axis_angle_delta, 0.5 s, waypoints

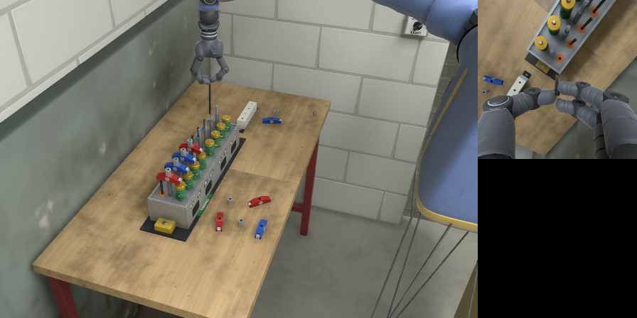R 972 -404 261, 0 6 -100, 82 58 3, 0, tips 0 -13 158, 15 10 160, -15 8 159. Base. Camera 251 1156 1162, 29 -75 -60, -93 -36 0

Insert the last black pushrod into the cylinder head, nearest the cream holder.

position: -1.9 7.8 -0.6; rotation: 0.13 -0.04 0.99 0.8; thumb: 0.0 0.2 -0.1; index: 0.0 -0.4 -0.2; middle: 0.0 -0.1 0.0
base: 0.0 0.0 0.0
